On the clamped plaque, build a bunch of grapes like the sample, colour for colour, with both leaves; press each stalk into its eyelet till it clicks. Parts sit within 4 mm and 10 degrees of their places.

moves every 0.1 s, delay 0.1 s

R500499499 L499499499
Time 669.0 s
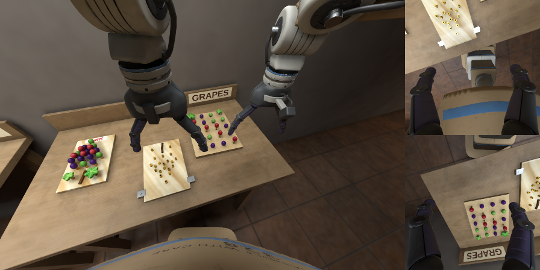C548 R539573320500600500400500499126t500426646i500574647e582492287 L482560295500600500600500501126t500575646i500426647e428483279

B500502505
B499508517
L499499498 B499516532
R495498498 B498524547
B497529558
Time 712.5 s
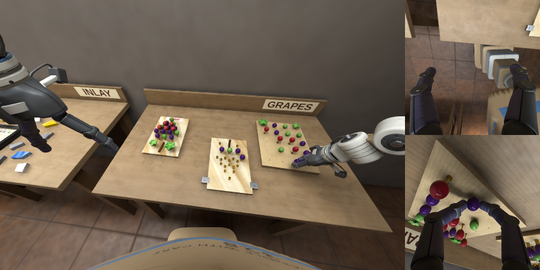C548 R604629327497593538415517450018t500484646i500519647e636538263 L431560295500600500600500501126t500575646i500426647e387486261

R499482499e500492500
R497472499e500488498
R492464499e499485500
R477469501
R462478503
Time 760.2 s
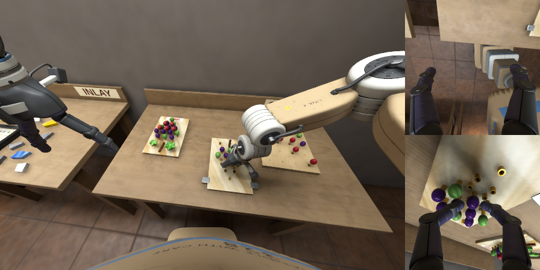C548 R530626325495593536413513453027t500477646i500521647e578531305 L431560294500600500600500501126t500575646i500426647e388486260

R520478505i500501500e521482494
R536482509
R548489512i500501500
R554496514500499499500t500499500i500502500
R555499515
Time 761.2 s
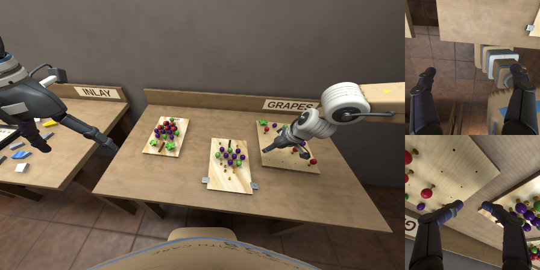C548 R575617338495593537414515451032t500475646i500524647e616526287 L431560294500600500600500501126t500575646i500426647e387486260

R553499515501499499500
R554498515501499498500
R553498514
R552498514
R549499513501500499500
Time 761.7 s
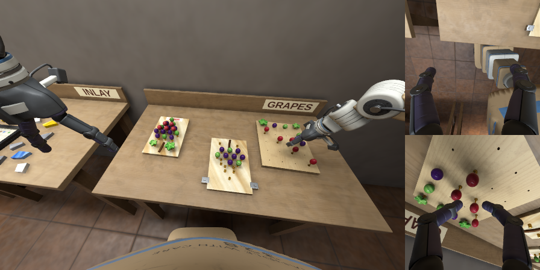C548 R604618347496593537415516450033t500475646i500525647e627530276 L431560295500600500600500501126t500575646i500426647e387486260

R543500512
R532502509
R522504505
R510503502
hold
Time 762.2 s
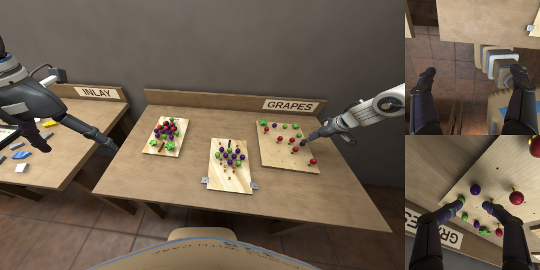C548 R623619352496593538415517450033t500475646i500525647e628532275 L431560295500600500600500501126t500575646i500426647e387486260

hold
hold
R499498499
hold
R499505499
R499518498
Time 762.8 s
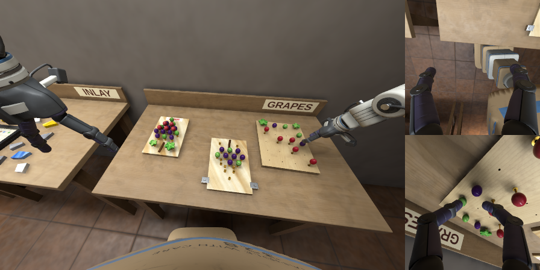C548 R623620353497592538415517451033t500475646i500525647e628533275 L431560295500600500600500501126t500575646i500426647e387486260

R499523499
R500518499
R499509499t500505500i500495500
R499503498
R499500498t500505500i500495500
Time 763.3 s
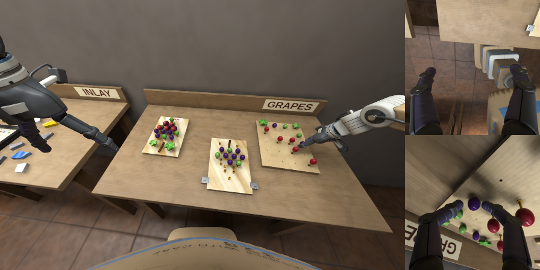C548 R623629352497593538415517451029t500477646i500522647e627537277 L431560294500600500600500501126t500575646i500426647e387486260

R499499499t500505500i500495500
Rt500505500i500495500
Rt500502500i500499500
R499497499t500504498i500492497
R499496499t500508497i500484494
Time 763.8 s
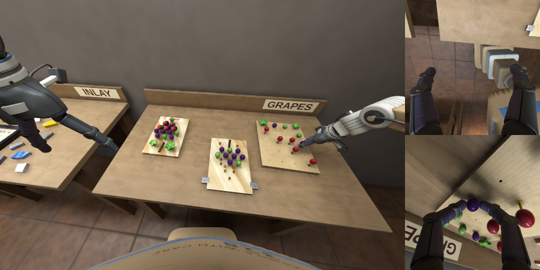C548 R623630353497593538415517451021t500482646i500519647e627538277 L431560295500600500600500501126t500575646i500426647e387486260

R500491499t500512495i500479491
R500485499
R498476498t500513495
R495466497
R485464495
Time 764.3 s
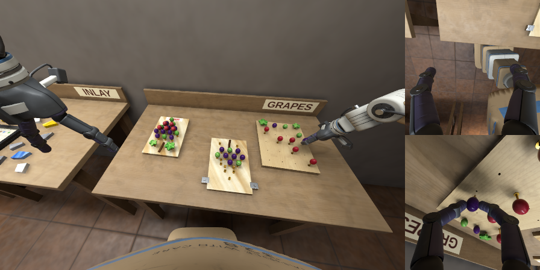C548 R622622352497592538415517451018t500483646i500517646e628535275 L431560294500600500600500501126t500575646i500426647e387486260

R468474491
R455485488e495489505
R449493487
R449497486
R449499486
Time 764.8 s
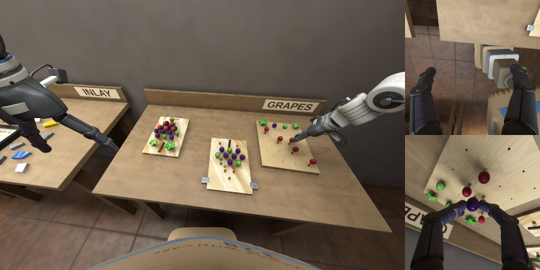C548 R603613347497592538415518451018t500483646i500517646e628529274 L431560295500600500600500501126t500575646i500426647e387486261

R449499486500501500500
R448499486
R450499486e475493524
R449499486
R451498486
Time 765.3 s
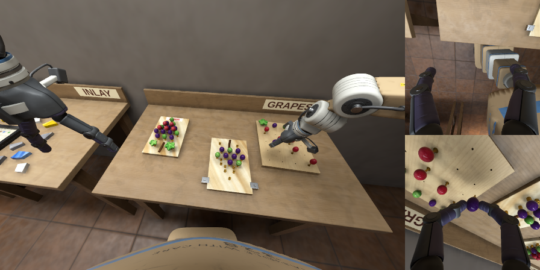C548 R576613340498592539414518452018t500483646i500517646e619526284 L431560294500600500600500501126t500575646i500426647e388486260

R450498486499501501500
R450498486
R450499486e454495523
R449499486e449496521
R450499486e449498517
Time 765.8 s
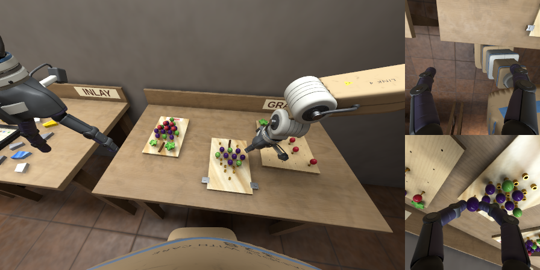C548 R551613334498593538414517452018t500483646i500517646e599524297 L431560294500600500600500501126t500575646i500426647e388486260

R450499486e448499513
R450499486e447496508
R457505487e449495503
R468515491e460505502
R482521495e477516503
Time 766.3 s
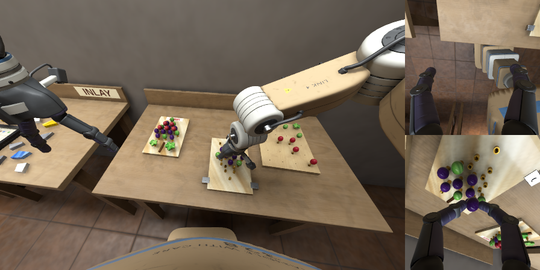C548 R524615327498593538414518452018t500483646i500517646e572521303 L431560294500600500600500501126t500575646i500426647e388486260

R494519497e489517503
R501513498e496512502
Re500506501
R501500499
R501499499500501500500
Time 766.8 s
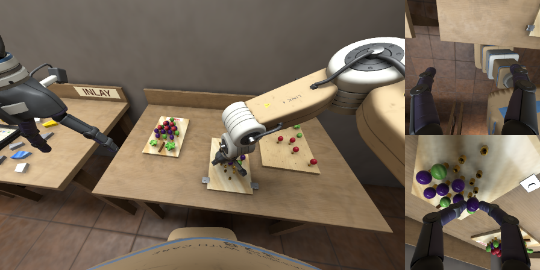C548 R520622326498593538414517452018t500483646i500517646e565527304 L432560294500600500600500501126t500575646i500426647e388486260

hold
hold
R501502499501500500500t500519491i500473487
R502506499t500522489i500468483
R502508499501500500500t500522489i500467483
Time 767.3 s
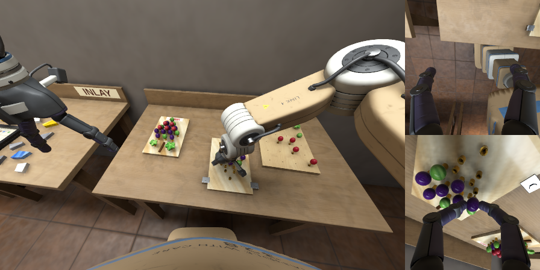C548 R520624326498592538413518453017t500484645i500517646e565528304 L431560294500600500600500501126t500575646i500426647e388486260

R502509499
R501510498
R501509498
R501508498
R501509498
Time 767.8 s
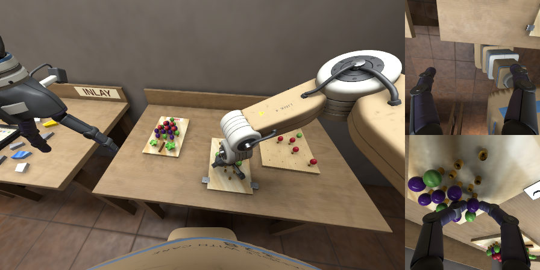C548 R521628326498592539413518454016t500484645i500517646e564531305 L431560295500600500600500501126t500575646i500426647e388486261

R501508498
R501506498
R501501499
R501495499
R501495499
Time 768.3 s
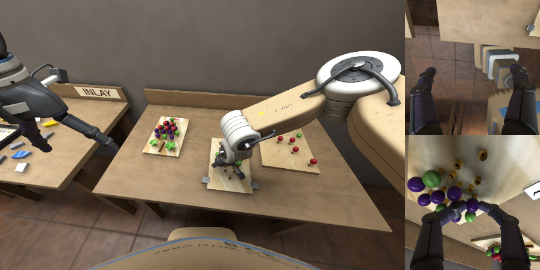C548 R521628326498592539413518453017t500483645i500516645e564532305 L431560295500600500600500501126t500575646i500426647e388486261

R501496499
hold
Ri500467482
Rt500516493i500474487
Rt500506498i500491497
Rt500499500i500501500
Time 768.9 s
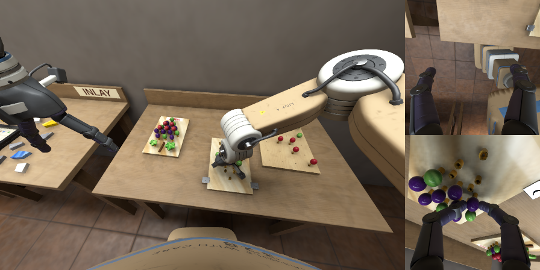C548 R521627326498592539413518453017t500483645i500517646e564531305 L431560294500600500600500501126t500575646i500426647e388486260

Rt500497500i500503500
Rt500497500i500503500
hold
Ri500502500
Rt500498500i500502500
Rt500497501
R500499498
Ri500501500
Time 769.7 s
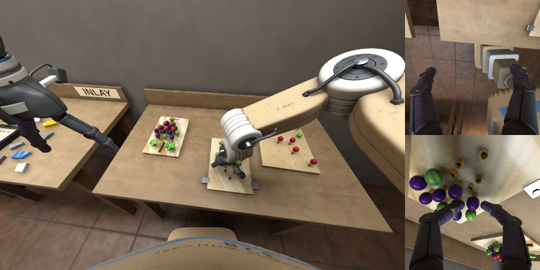C548 R521627326498592539413518453028t500478646i500522646e564531305 L431560294500600500600500501126t500575646i500426647e388486260

R501498499
R501495499
R502488499
R504481501
R515479509501500500500
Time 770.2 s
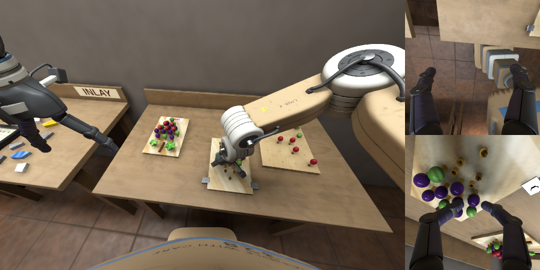C548 R521625326498592539413518453029t500477646i500523647e565529305 L431560294500600500600500501126t500575646i500426647e388486260

R526480518
R536488524502500501500
R541495528503500502500t500499500e543497495
R542499528503500502500
R542499529503500502500t500499500i500501500
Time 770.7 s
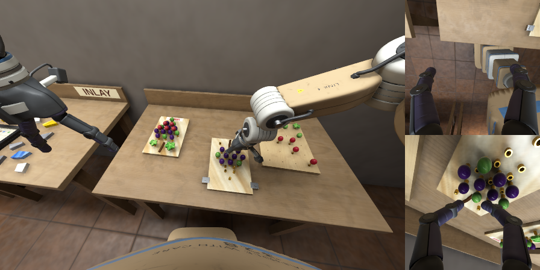C548 R537617338497591542413518454030t500476646i500523647e581524303 L432560294500600500600500501126t500575646i500426647e388486260

R542499528503501501500
R542499529503501501500t500499500
R542499529504500502500
R543499529504500502500i500501500e529506487
R542498528504500502500e522504489
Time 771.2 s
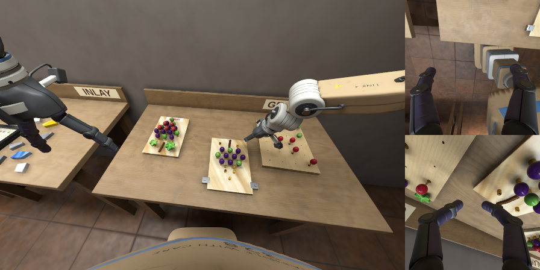C548 R559618354494588547412518456032t500475646i500524647e601527297 L431560294500600500600500501126t500575646i500426647e388486260

R540498528504500502500t500499500e518508491
R540498528503500502500e517513491
R541499529503501502500e514515492
R541498529504501502500
R541499528504500501500
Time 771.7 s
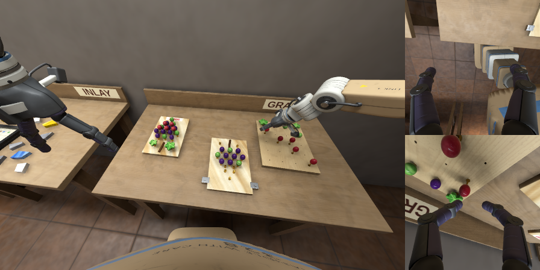C548 R581617371491585551411517457034t500474646i500525647e611531292 L431560294500600500600500501126t500575646i500426647e387486260

R538499526
R532499523502501500500
R524502517
R516505510501500500500
R507503504
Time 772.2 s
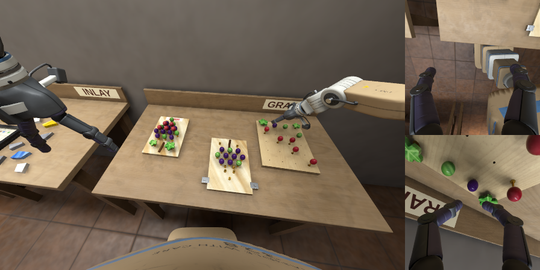C548 R598619383491584554411517458034t500474646i500525647e610537293 L431560294500600500600500501126t500575646i500426647e387486260

hold
R499498499
hold
R499500499
R499512499
R500523498
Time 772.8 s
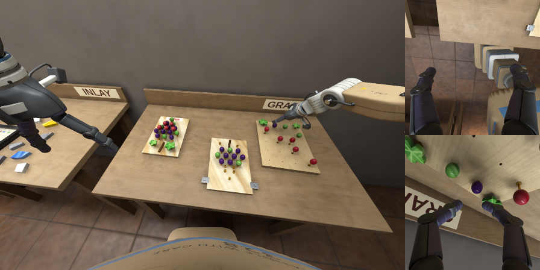C548 R600620384490583554411517458034t500474646i500525647e609539294 L431560294500600500600500501126t500575646i500426647e387486260

R501521498
R500513498t500505500i500495500
R499507498
Rt500505500i500495500
Rt500505500i500495500
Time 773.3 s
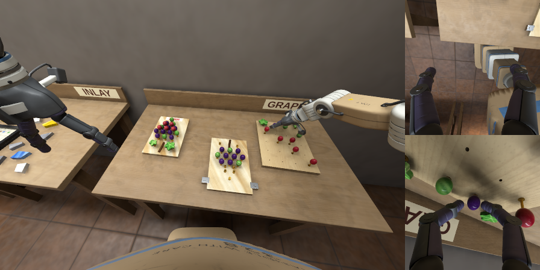C548 R600629384490583554411517458027t500478646i500521647e607545295 L431560294500600500600500501126t500575646i500426647e387486260

Rt500505500i500495500
R500499498t500505500i500499500
Rt500503499i500494498
R500497499t500507497i500486495
R499494499t500512494i500479491
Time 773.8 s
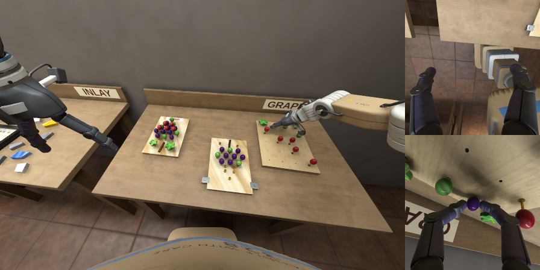C548 R600629384491583554411518458020t500483647i500519647e607545295 L431560294500600500600500501126t500575646i500426647e387486260

R499488499
R500481498t500513495i500479492
R498470496i500480492
R494463492e508473495
R483469482
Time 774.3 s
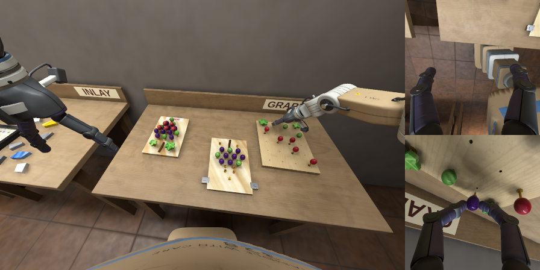C548 R600624384491583554411518458017t500484646i500517646e609540294 L431560294500600500600500501126t500575646i500426647e387486260

R472481471
R465490464
R463495462500499500500
R462498462
R462499462499498501500
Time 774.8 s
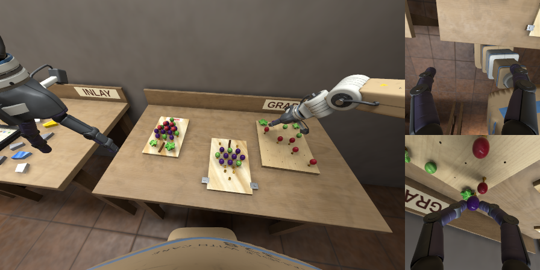C548 R585613370491583555411518458017t500484646i500517646e617531287 L431560294500600500600500501126t500575646i500426647e387486260

R463500461e497495502
R463499462
R463499463499499500500
R462499462
R463499463500499500500
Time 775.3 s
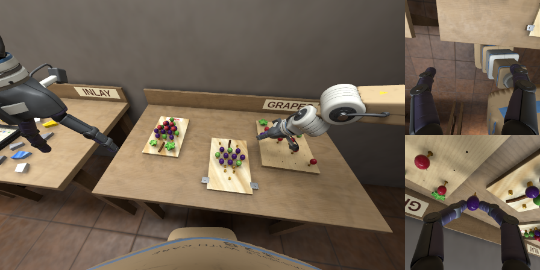C548 R565613349489583554412517456017t500484646i500517646e616528288 L431560294500600500600500501126t500575646i500426647e387486260

R463499462500498500500e472492518
R464499462
R463499461
R463499463
R465501464
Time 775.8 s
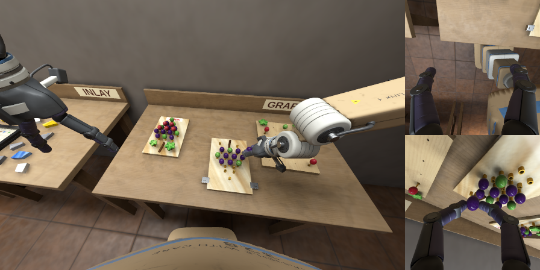C548 R546613329488583554413518454017t500484646i500517646e599524298 L431560295500600500600500501126t500575646i500426647e388486261

R473511471499500500500
R482520480
R491521489500500500500e477516505
R498517495
R501509498
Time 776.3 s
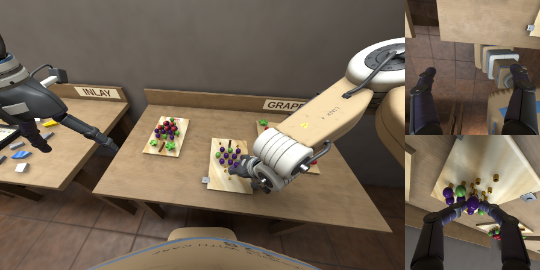C548 R533620317488584554413518453017t500484646i500517646e574527305 L431560295500600500600500501126t500575646i500426647e388486261

hold
hold
hold
R500502499t500519492i500471486
R501505499499500500500t500522489i500467482
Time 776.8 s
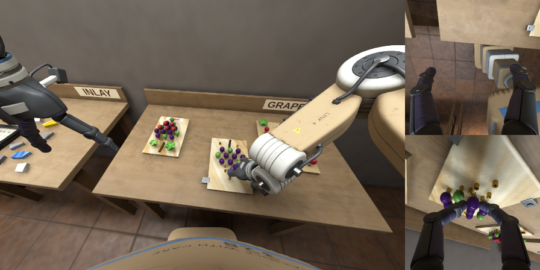C548 R533623317488583554413518453017t500484646i500517646e573530305 L431560295500600500600500501126t500575646i500426647e388486260

R501508498t500522489i500466481
R501509498
R501509498
R501509498
R501508498
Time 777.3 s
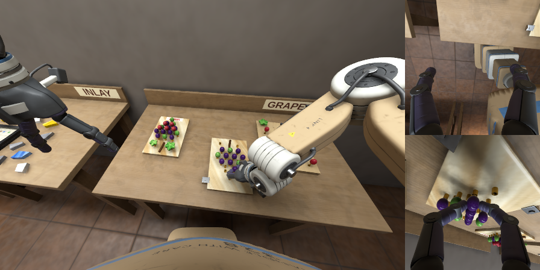C548 R533627317488584553413517453016t500484645i500517646e574534305 L431560295500600500600500501126t500575646i500426647e388486261

R501509498
hold
Ri500468484
R501501499
R501495499
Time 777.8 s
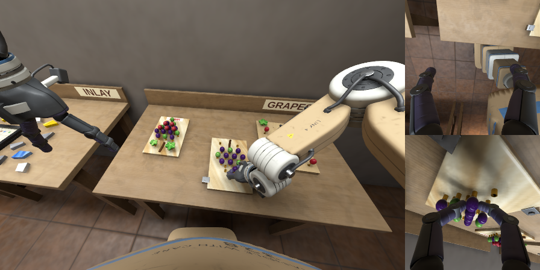C548 R533628317488584554413517453016t500483645i500516645e575535306 L431560295500600500600500501126t500575646i500426647e388486261

R501495499
Ri500467482
hold
hold
Rt500517493i500473487
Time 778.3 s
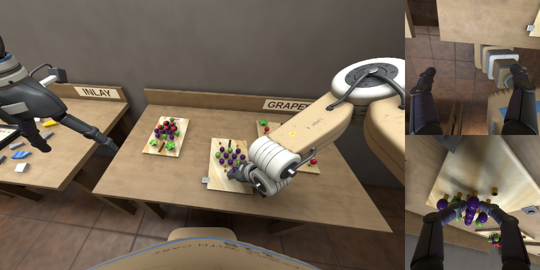C548 R533627316488584553413517453016t500484645i500517646e574534305 L431560294500600500600500501126t500575646i500426647e388486260

Rt500506498i500490497
R500497499t500499500i500501500
Rt500497500i500503500
Rt500496500i500504500
hold
Rt500498500
Rt500498500i500502500
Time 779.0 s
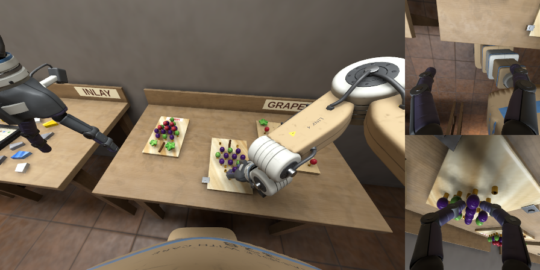C548 R533627317488584553413517453026t500479646i500521647e574534305 L431560295500600500600500501126t500575646i500426647e388486260

hold
R500499498
Rt500498501
R500497498
R501495498
R502488499
R505481501
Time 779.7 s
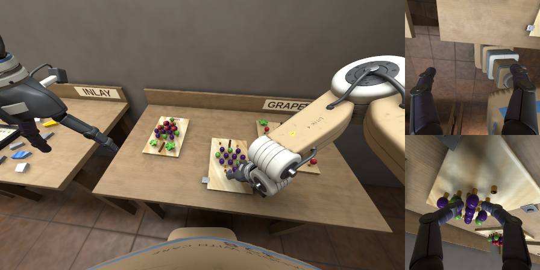C548 R533626316488584553413517453029t500477646i500523647e574533305 L431560295500600500600500501126t500575646i500426647e388486260

R517479508500501500500
R531481516499503499500
R541488521498505499500
R547495524497507499500e559498480
R548499524497507500500e553501477
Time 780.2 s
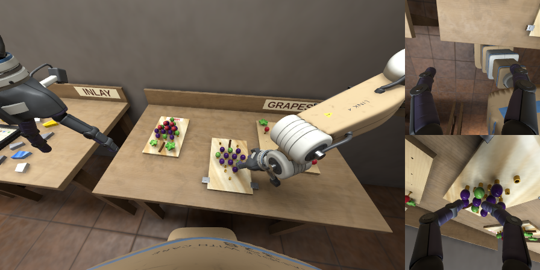C548 R545617323491585552412518457030t500477646i500523647e592526301 L432560295500600500600500501126t500575646i500426647e388486261

R546499524497507500500t500499500i500501500
R546498524497508499500
R547498524497508498500
R547498525497507499500
R548499525497507499500t500499500i500501500
